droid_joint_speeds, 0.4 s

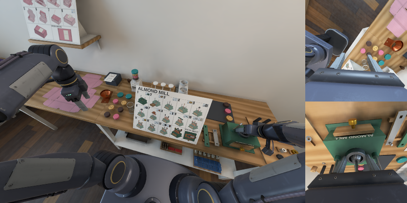R joints -11 16 -55 111 29 30 116, 419 -439 90, 42 0 -91, 1 100 0, 59. L joints -3 -15 -20 98 -24 90 103, 272 408 281, 0 -1 -100, 87 50 -1, 70. Torso joints 498. Base. Camera 47 19 658, 63 16 -76, 24 -97 0

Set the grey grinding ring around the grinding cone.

[0.00, 0.00, 0.00, 0.00, 0.00, 0.00, 0.00, 0.33, 0.00, 0.00, 0.00, 0.00, 0.00, 0.00, 0.00, 0.37, 0.000, 0.000, 0.000, 0.000]
